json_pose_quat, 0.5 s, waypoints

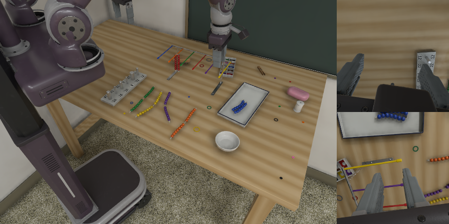R 513 -347 990, 7 -5 -100, -96 -27 -5, 34. L 443 167 1032, 0 0 -100, 0 -100 0, 94. Base. Camera -143 -786 1478, 47 53 -70, 73 -68 -3
{"right": {"position": [0.513, -0.347, 0.990], "rotation": [0.002, -0.795, 0.605, -0.042], "gripper": 0.034}, "left": {"position": [0.443, 0.167, 1.032], "rotation": [0.001, -1.000, 0.000, 0.001], "gripper": 0.094}, "base": [0.000, 0.000, 0.000]}

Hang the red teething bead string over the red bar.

{"right": {"position": [0.512, -0.156, 0.982], "rotation": [-0.001, -0.796, 0.606, 0.002]}, "left": {"position": [0.443, 0.168, 1.032], "rotation": [0.000, -1.000, 0.000, 0.001]}}
